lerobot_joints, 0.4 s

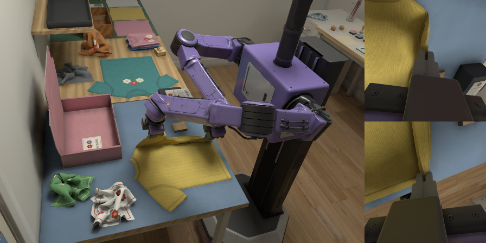R joints 104 4 72 114 -42 -110 142, 295 -6 38, -1 -37 -93, -2 -93 37, 4. L joints 116 16 56 85 -29 -61 62, 536 -17 92, 0 -36 -93, -2 -93 36, 3. Torso joints 648. Base. Camera 750 825 896, -28 -71 -64, -95 31 7
{"right_j1.pos": 104.2, "right_j2.pos": 4.3, "right_j3.pos": 72.4, "right_j4.pos": 113.7, "right_j5.pos": -41.6, "right_j6.pos": -109.7, "right_j7.pos": 141.6, "right_grip.pos": 4, "left_j1.pos": 116.1, "left_j2.pos": 16.2, "left_j3.pos": 55.7, "left_j4.pos": 84.5, "left_j5.pos": -28.6, "left_j6.pos": -60.8, "left_j7.pos": 62.4, "left_grip.pos": 3, "t1.pos": 648.1, "forward.pos": 0.0, "left.pos": 0.0, "turn_left.pos": 0.0}

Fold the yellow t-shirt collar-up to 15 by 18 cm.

{"right_j1.pos": 106.0, "right_j2.pos": -7.2, "right_j3.pos": 69.3, "right_j4.pos": 102.7, "right_j5.pos": -30.9, "right_j6.pos": -117.0, "right_j7.pos": 143.4, "right_grip.pos": 2, "left_j1.pos": 111.6, "left_j2.pos": 32.5, "left_j3.pos": 58.1, "left_j4.pos": 91.5, "left_j5.pos": -29.8, "left_j6.pos": -57.4, "left_j7.pos": 51.4, "left_grip.pos": 5, "t1.pos": 649.3, "forward.pos": 0.1, "left.pos": 0.0, "turn_left.pos": 0.0}
